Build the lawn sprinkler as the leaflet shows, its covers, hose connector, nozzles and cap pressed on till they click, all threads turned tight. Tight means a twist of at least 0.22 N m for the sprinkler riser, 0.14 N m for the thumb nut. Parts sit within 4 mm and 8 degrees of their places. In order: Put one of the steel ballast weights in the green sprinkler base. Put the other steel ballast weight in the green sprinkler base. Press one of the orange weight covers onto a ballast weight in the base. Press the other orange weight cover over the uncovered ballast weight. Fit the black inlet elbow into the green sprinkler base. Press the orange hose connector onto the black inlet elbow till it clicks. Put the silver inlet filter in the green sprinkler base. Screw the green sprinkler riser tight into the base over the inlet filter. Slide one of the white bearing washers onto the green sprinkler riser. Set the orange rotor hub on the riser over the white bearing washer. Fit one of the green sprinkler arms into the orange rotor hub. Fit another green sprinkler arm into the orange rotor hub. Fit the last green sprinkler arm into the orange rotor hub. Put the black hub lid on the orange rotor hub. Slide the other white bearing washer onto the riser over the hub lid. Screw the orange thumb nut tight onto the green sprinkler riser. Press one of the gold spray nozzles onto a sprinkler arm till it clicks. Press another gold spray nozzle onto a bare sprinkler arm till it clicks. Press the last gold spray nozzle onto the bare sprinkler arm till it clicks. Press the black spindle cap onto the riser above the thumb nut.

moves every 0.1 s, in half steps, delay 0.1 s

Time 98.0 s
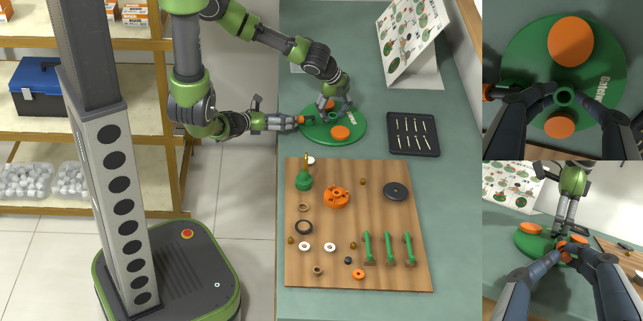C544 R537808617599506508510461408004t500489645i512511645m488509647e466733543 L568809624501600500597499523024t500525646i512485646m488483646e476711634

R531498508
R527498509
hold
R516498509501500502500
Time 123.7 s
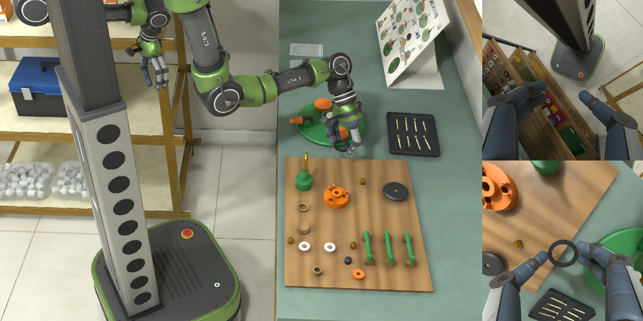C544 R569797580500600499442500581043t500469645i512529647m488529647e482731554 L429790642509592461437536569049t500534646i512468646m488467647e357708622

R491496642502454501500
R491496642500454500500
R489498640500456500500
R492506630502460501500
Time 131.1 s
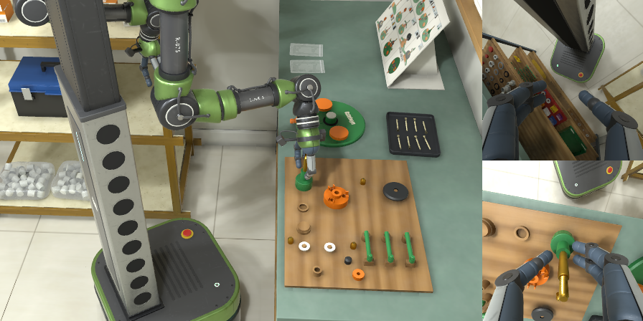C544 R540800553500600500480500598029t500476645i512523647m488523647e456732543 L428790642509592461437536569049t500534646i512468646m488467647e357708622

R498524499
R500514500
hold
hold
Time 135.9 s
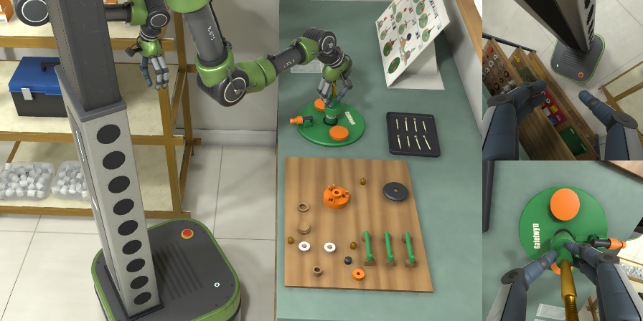C544 R567793623500600500407500464012t500485644i512514647m488514646e485730562 L429790642509592461437536569049t500534646i512468646m488467647e357708622

R502524501
R500528500
R500528500
R498526499
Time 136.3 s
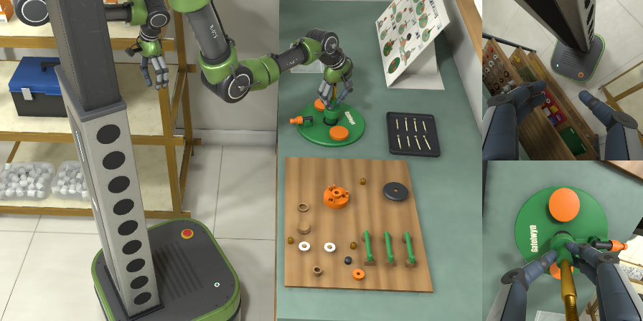C544 R568797623496600496407495464012t500485644i512514647m488514646e488729564 L429790642509592461437536569049t500534646i512468646m488467647e357708622

R499520498
R499514498
R499508498
hold
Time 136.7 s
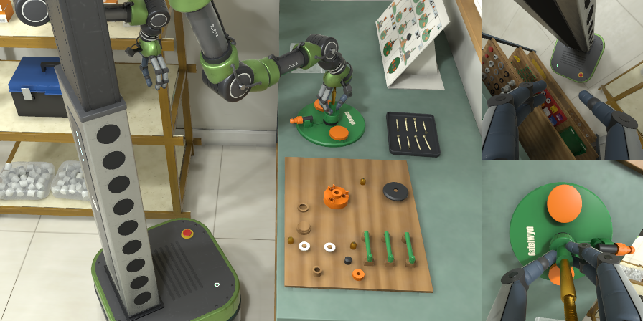C544 R568801623496600496407495464012t500485644i512514647m488514646e488729564 L428790642509592461437536569049t500534646i512468646m488467647e357708622

hold
hold
R501502498500528500500
R501502498500560500500
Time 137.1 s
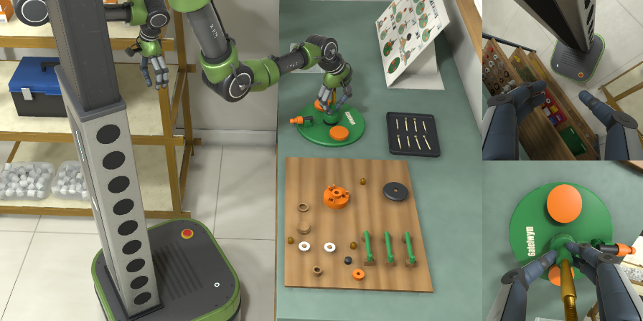C544 R568801623496600496407495464012t500485644i512514647m488514646e488729564 L428790642509592461437536569049t500534646i512468646m488467647e357708622

R499504498500600500500
R499504496500628500500
R499504496500646500500
R499504496498654499500
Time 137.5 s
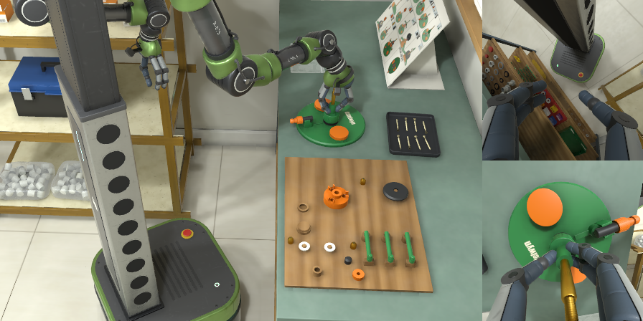C544 R568801623494600499402495518012t500485644i512513647m488513646e491727568 L428790642509592461437536569049t500534646i512468646m488467647e357708622

R499504496498656499500
R499504496498656499500
R499504496498656499500
R499502498498654499500
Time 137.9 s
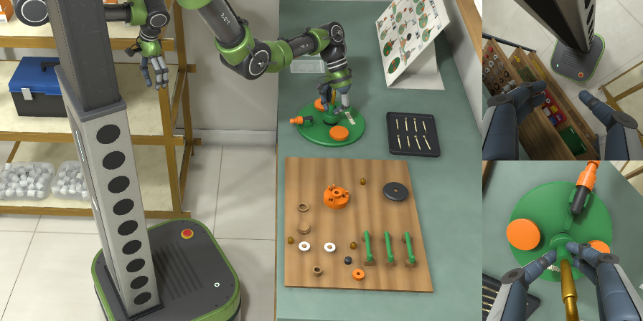C544 R567801623496600504450494586011t500485644i512513647m488513646e500721578 L428790642509592461437536569049t500534646i512468646m488467647e357708622

R497502497498654501500
R497502497499652502500
R497502497499640502500
R497502497499622502500
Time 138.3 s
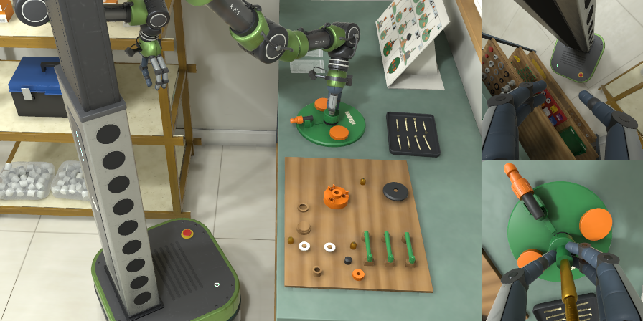C544 R567801623501600506533494594011t500485644i512513647m488513646e510713584 L428790642509592461437536569049t500534646i512468646m488467647e357708622

R497502495499582502500
R497502495499544502500
hold
hold
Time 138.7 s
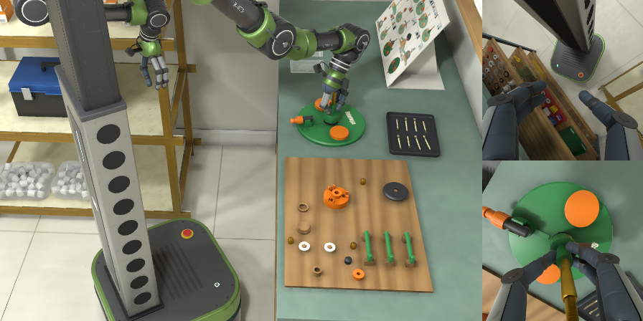C544 R567801623503600505570494571011t500485644i512513647m488513646e515711584 L428790642509592461437536569049t500534646i512468646m488467647e357708622

hold
R499500498495500503500t500509497i500490497m500492497
R498496499488494505500t500503499i500497499m500497499
R498496499489470503500t500499500i500501500m500501500
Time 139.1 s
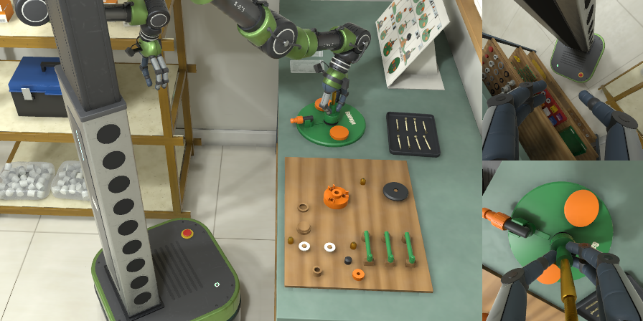C544 R567801623502600504571496570012t500484644i512514647m488513646e516710584 L428790642509592461437536569049t500534646i512468646m488467647e357708622

R498496499493442502500t500498500i500502500m500502500
R499498498498406499500t500497500i500503500m500503500
R499498498500380500500t500496500i500504500m500504500
R499498498498364499500t500495500i500506499m500506500
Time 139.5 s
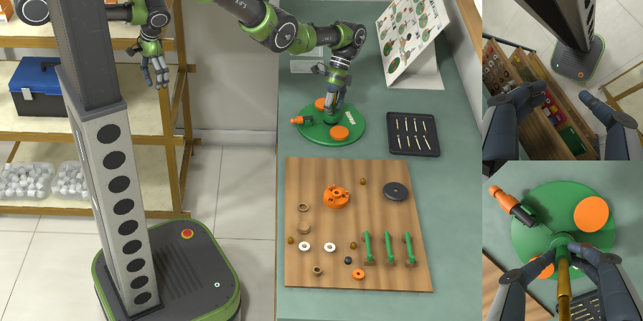C544 R567801623500600501542499591018t500481645i512517647m488516646e516708588 L429790642509592461437536569049t500534646i512468646m488467647e357708622

R499498498498358499500t500497500
R499498498498356499500
R499500498498356499500i500501500
R499498498498356499500
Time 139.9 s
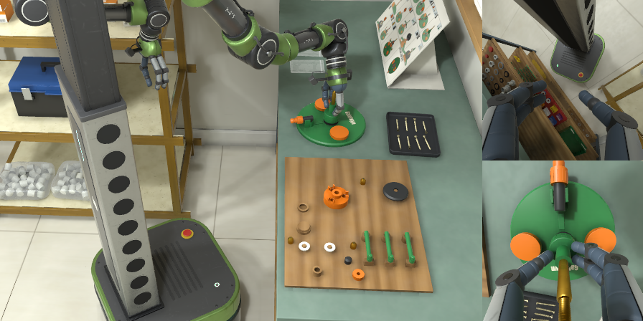C544 R567801623500600501464499593027t500478645i512522646m488521646e504717583 L428790642509592461437536569049t500534646i512468646m488467647e357708622

R499498498501356498500
R499498498501356498500
R499498498501358498500
R499498498501368498500
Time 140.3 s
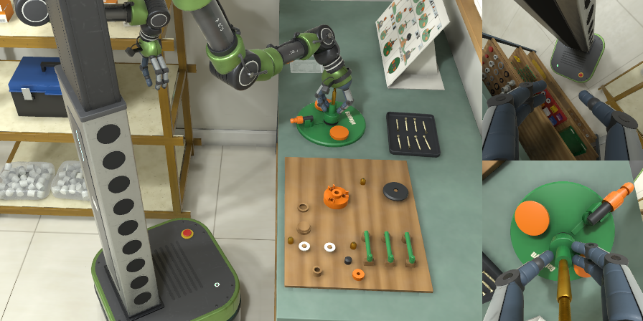C544 R567801623499600500407499538027t500478645i512522646m488521646e493726572 L429790642509592461437536569049t500534646i512468646m488467647e357708622

R501498498501388498500t500503500i500496500m500496500
R501498498501426498500
R501500498501460498500t500504500i500496500m500496500
Rt500504500i500496500m500495500
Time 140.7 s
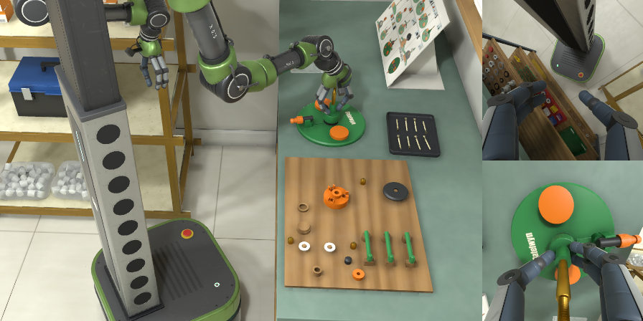C544 R568801623500600499402500480021t500480645i512519646m488518646e487729564 L428790642509592461437536569049t500534646i512468646m488467647e357708622

Ri500496500
Rt500498500i500496500m500495500
R498498499i500496500m500501500
Ri500496500m500501500
Ri500496500
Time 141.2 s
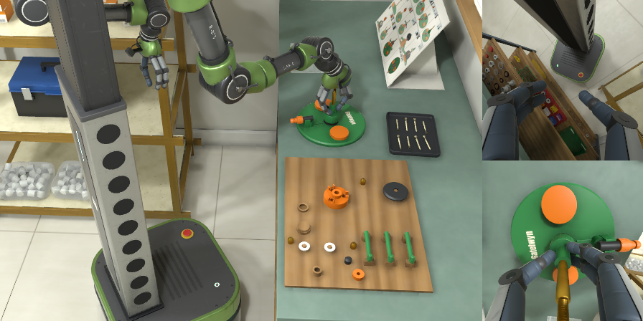C544 R567801623500600499403500476017t500480645i512513646m488515647e486729563 L428790642509592461437536569049t500534646i512468646m488467647e357708622

Ri500495500
Rt500503499i500498499m500497499
Rt500508497i500494497m500492497
Rt500513495i500490495m500489496
Rt500508498i500493497m500493498
R500498500500506500500
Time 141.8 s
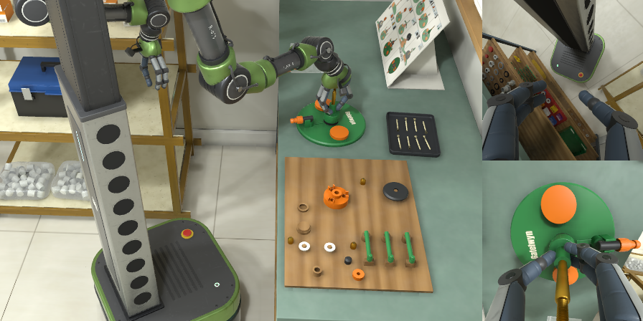C544 R567801623500600499403500476013t500482644i512511646m488513646e486729563 L429790642509592461437536569049t500534646i512468646m488467647e357708622

R500498500500528500500t500507498
R499500498500558500500
R499500498500594500500
R499500498501620498500t500508497i500493497m500492497
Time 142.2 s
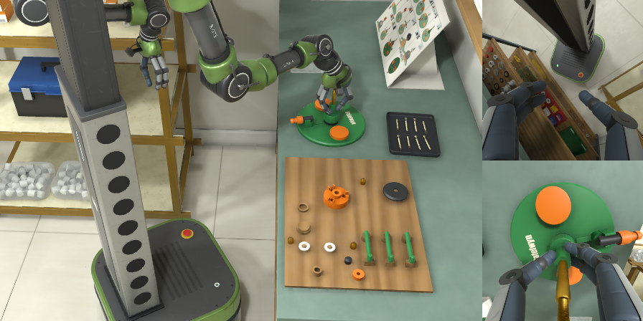C544 R567801623500600500400500495013t500482644i512511646m488514646e487729565 L428790642509592461437536569049t500534646i512468646m488467647e357708622

R501500498501636498500t500507497m500493497
R501500498501644498500
R501500498501646498500t500508497
R501498498498646499500t500509497i500492497m500491497
